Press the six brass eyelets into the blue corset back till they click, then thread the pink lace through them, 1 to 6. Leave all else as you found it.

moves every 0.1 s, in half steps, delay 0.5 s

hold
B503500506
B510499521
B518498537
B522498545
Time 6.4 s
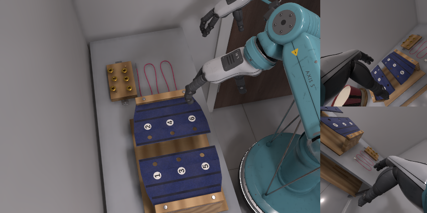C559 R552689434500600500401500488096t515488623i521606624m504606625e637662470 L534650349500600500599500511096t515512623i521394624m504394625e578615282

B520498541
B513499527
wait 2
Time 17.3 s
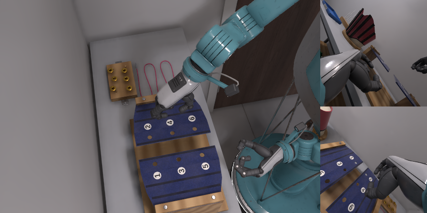C559 R510682352500600500407500464017t517524607i517569607m506544574e561672417 L552713338406490531531500595015t518474607i517432607m506457575e656690310

hold
hold
hold
R488504512e491496518
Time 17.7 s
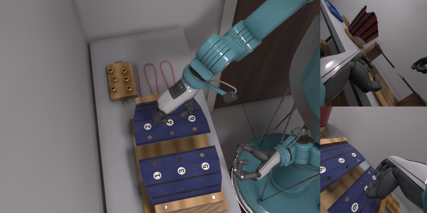C559 R510687352500600500407500464017t517524607i517569607m506544574e561680414 L552718338406490531531500595015t518474607i517432607m506457575e658696313

R477506527e479490539
R462510543500502500500e470482559
R452512554e474482563
R440514566500504500500e484486559
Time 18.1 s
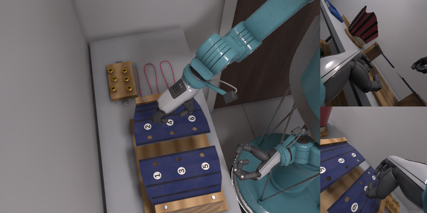C559 R511686352500600500407500465017t517524607i517569607m506544574e561681413 L552717338406490531531500595015t518474607i517432607m506457575e659696314

R433516574
R431520578500504500500
R433524578 L500500500
R439530580500504500500
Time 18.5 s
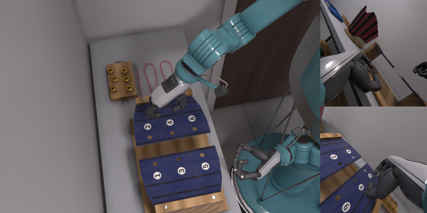C559 R504688360500600500406500465017t517524607i517569607m506544574e556678424 L552717338406490531531500595015t518474607i517432607m506457575e659696314

R443538580500504500500
R451548580500504500500
R459556578
R469562573500504502500
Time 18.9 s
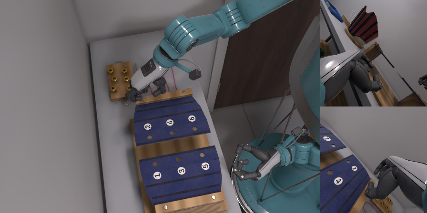C559 R490692376500600500405500468017t517524607i517569607m506544574e555675434 L552717338406490531531500595015t518474607i517432607m506457575e659696314

R476562565
R486554553500502500500
R491542538500502500500
R497526520
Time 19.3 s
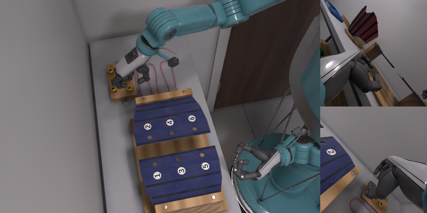C559 R479702393501600500405501470017t517524607i517569607m506544574e557675442 L552717338406490531531500595015t518474607i517432607m506457575e659696314

R498510506
hold
hold
hold
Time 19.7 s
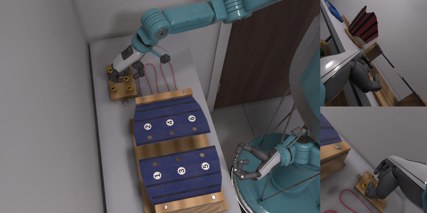C559 R476713404500600500404500472017t517524607i517569607m506544574e560676447 L552717338406490531531500595015t518474607i517432607m506457575e659696314

R500520502
R498540504
R498550504
R498546502
R498536502
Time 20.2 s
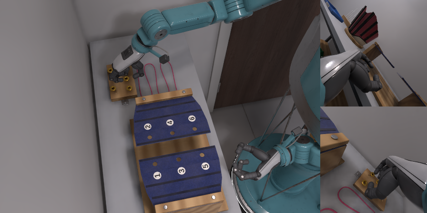C559 R475714405500600500404500472017t517524607i517569607m506544574e561677447 L552717338406490531531500595015t518474607i517432607m506457575e659696314

R498528502
R500520500
R500514500
R500506500
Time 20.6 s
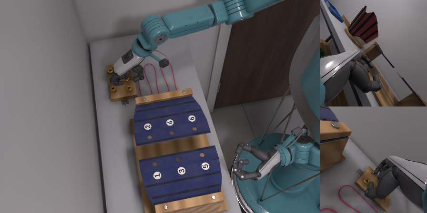C559 R475722406500600500404500472017t517524607i517569607m506544574e562678446 L552717338406490531531500595015t518474607i517432607m506457575e659696314

hold
R500502500
hold
R500500500
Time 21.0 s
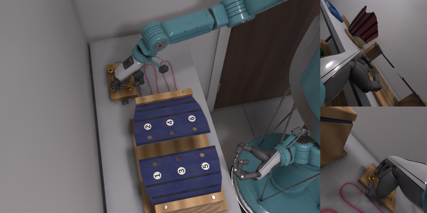C559 R475727406500600500404500472017t517524607i517569607m506544574e563679445 L552717338406490531531500595015t518474607i517432607m506457575e659696314

Rt500505500i500495500
hold
Ri501495500
Ri501495500
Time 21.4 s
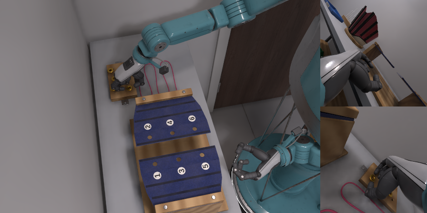C559 R475728406500600500404500472017t517524607i517569607m506544574e563679445 L552717338406490531531500595015t518474607i517432607m506457575e659696314

Rt501501500i501495500
Rt500502500i500495500
Rt500503500i499500500
Rt500500499i500499499
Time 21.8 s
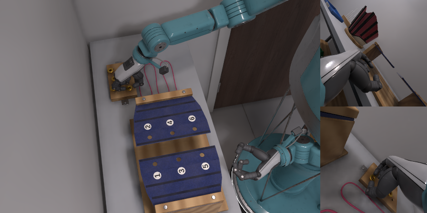C559 R475728406500600500404500472011t517528607i518565608m506543574e563679445 L552717338406490531531500595015t518474607i517432607m506457575e659696314

Rt501502498i501496498m500500497
hold
R500494500t500503499m500500497
R500484500m500500497
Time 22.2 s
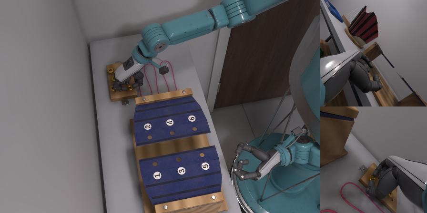C559 R475728406500600500404500472008t517530607i518561608m506543574e563679445 L552717338406490531531500595015t518474607i517432607m506457575e659696314

R500468500500498500500i500496499m500500497
R500452500m500500497
R500432500500498500500
R500412498500496500500i501496498m500500497
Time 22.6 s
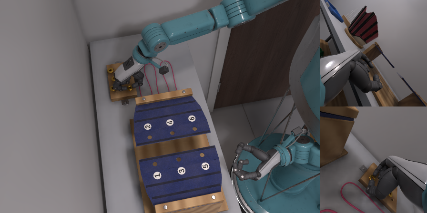C559 R475727406500600500404500472007t518531606i518561608m506543571e563679445 L552717338406490531531500595015t518474607i517432607m506457575e659696314

R504400488500494500500
R509398470500494500500
R516416443500494498500m500501499
R525442417500494498500
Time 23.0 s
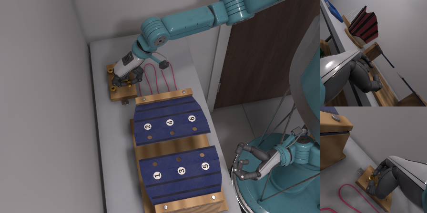C559 R475718406500600500404500471006t518531607i518561608m506543568e561677447 L552717338406490531531500595015t518474607i517432607m506457575e659696314

R531468401500494500500
R532486393500494500500
R532496391500494500500
R534500391500494498500
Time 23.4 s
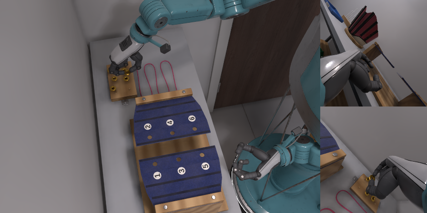C559 R476700402499600500405499467006t518531607i518561608m506544565e558674448 L552717338406489531531500595015t518474607i517432607m506457575e659696314

R534500391
R534498389500496500500e492492434
R534500389500494502500e486480442
R532500391500494500500e488478440
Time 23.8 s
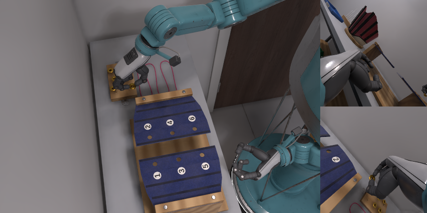C559 R483694378500600500407500463007t518531607i518561608m506544565e553673434 L552717338406490531531500595015t518474607i517432607m506457575e659696314

R532502395498494500500
R532504397498494500500
R527512411
R520522433500496500500
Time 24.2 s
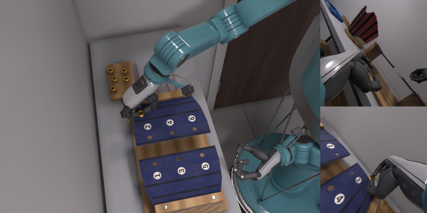C559 R490693355500600500409500460007t518531607i518561608m506544565e551672420 L552717338406490531531500595015t518474607i517432607m506457575e659696314

R513530460
R507530482
R504524496
hold
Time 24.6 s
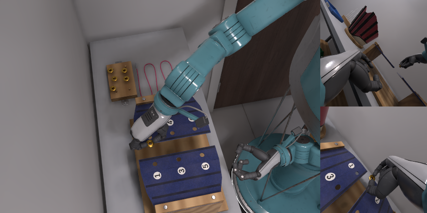C559 R496695334500600500410500456007t518531607i518561608m506544565e551668406 L552717338406489531531500595015t518474607i517432607m506457575e659696314

hold
R498500500
hold
hold
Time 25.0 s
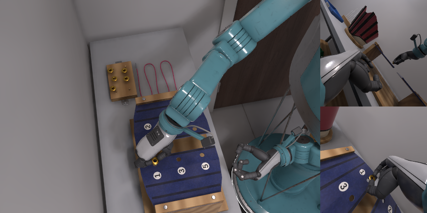C559 R498700329500600500411501455007t518531607i518561608m506544565e554669402 L552717338406490531531500595015t518474607i517432607m506457575e659696314

R500502500
R500504500
R500506500
R500508500
R500508500
R500508500
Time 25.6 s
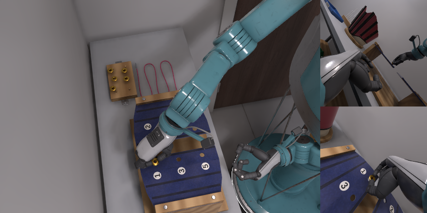C559 R498701329500600500411500455007t518531607i518561608m506544565e554669402 L552717338406490531531500595015t518474607i517432607m506457575e659696314

R500508500
R500506500
R500504500
hold
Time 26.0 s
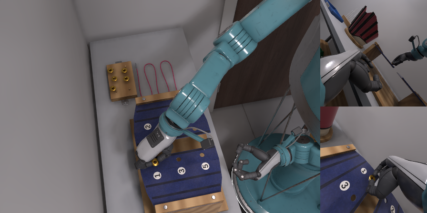C559 R498702329500600500411500455007t518531607i518561608m506544565e554670402 L552717338406490531531500595015t518474607i517432607m506457575e659696314

hold
Rt499501499i500498499
Rt500500501i500499500
Rt500499500i500501500
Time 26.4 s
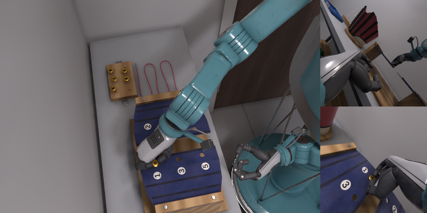C559 R498703329500600500411500455006t518531607i518561608m506544565e554670402 L552717338406490531531500595015t518474607i517432607m506457575e659696314

Rt500498501i500502500
Rt500497501i500503500
Rt500496500i500504500
Rt499494500i499506499m500499505
Rm500500506
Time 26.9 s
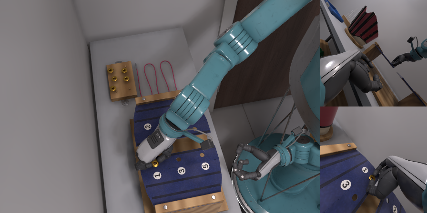C559 R498704329500600500411500455007t518531607i518561608m506544565e554670402 L552717338406490531531500595015t518474607i517432607m506457575e659696314

Rt499498500i499503500m500500506
Rt500500499m500500505
R500490500
R500474502
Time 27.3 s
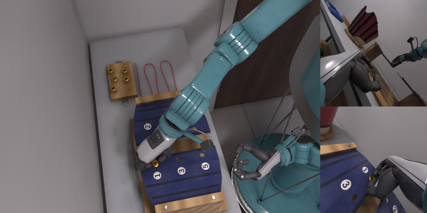C559 R498704329500600500411500455013t518527607i518565608m506544565e554670402 L552717338406490531531500595015t518474607i517432607m506457575e659696314

R492458512500502500500m500500501
R481452533
R466462557500504500500
R453480580500506500500
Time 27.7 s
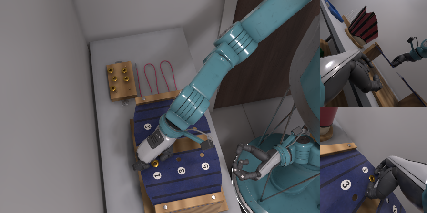C559 R498704329500600500411500455018t517524607i517569608m506544572e554670402 L552717338406490531531500595015t518474607i517432607m506457575e659696314

R447494590500506500500
R443500594500506500500e484496565
R443502596500506500500
R443500596500506500500
